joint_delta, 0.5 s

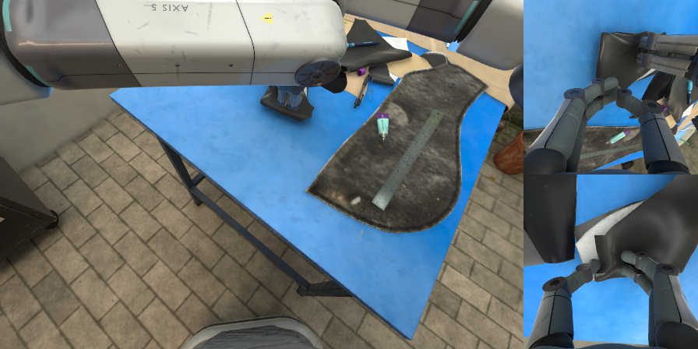R joints 126 23 -102 75 101 -85 -98, 790 -136 19, -1 1 -100, -85 53 1, 29, tips 0 -24 145, 12 23 146, -12 23 146. L joints 124 9 -93 97 79 -77 -118, 677 -130 63, 30 -16 -94, 83 -44 34, 0, tips 0 4 144, 12 2 145, -12 1 145. Torso joints 41. Camera 322 -11 411, 45 -9 -89, -10 -99 5

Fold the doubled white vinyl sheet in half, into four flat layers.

R496501496505494508505503t500500500i500503502m500503501 L472477464504462528537500t500493497i500502499m500502499
